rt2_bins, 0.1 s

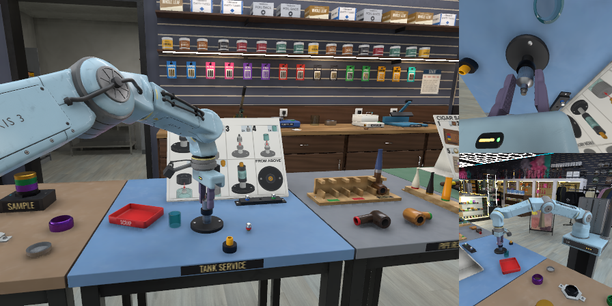R 686 -327 72, 1 1 -100, 92 40 1, 33. Camera -24 -281 348, 97 -16 -20, -16 -99 1

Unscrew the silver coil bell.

0 128 125 128 128 130 86 138
